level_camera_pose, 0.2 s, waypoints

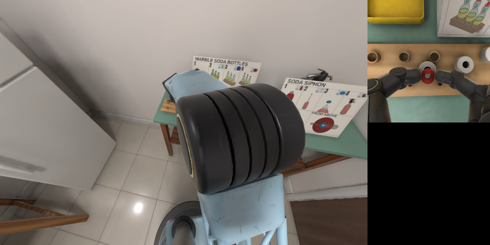R -7 619 583, 14 89 42, 97 -3 -25, 20, tips 0 -24 158, 30 113 166, 0 19 160, -30 114 165. Base. Head 83 55. Camera 675, 0 82 57, 100 0 0
R498655396514589542597497475020t500500500i500500500m500500500r500500500 B500500500 E500500

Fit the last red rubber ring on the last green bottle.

R501647395514589542596497474017t500501500i500499500m500497499r500499501 E499500
